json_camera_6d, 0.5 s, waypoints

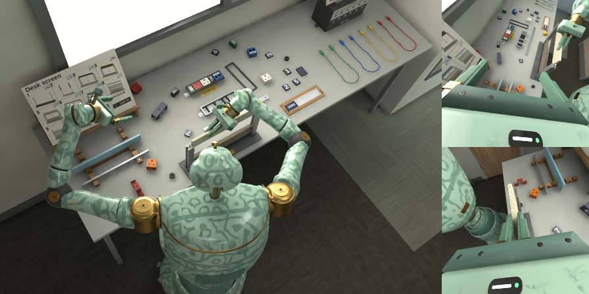R -50 -62 1866, -69 65 32, -55 -76 35, 9. L -394 -149 1706, 52 -18 83, 69 67 -29, 110. Base. Camera 2642, 8 -46 -88
{"right": {"position": [-0.050, -0.062, 1.866], "rotation": [-0.468, -0.069, -0.881, -0.552, -0.756, 0.352], "gripper": 0.009}, "left": {"position": [-0.394, -0.149, 1.706], "rotation": [0.504, -0.723, -0.473, 0.686, 0.667, -0.289], "gripper": 0.110}, "base": [0.000, 0.000, 0.000]}

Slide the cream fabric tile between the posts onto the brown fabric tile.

{"right": {"position": [-0.055, -0.027, 1.933], "rotation": [-0.471, -0.072, -0.879, -0.553, -0.752, 0.358], "gripper": 0.000}, "left": {"position": [-0.394, -0.149, 1.706], "rotation": [0.504, -0.723, -0.473, 0.686, 0.667, -0.289], "gripper": 0.110}, "base": [0.000, 0.000, 0.000]}
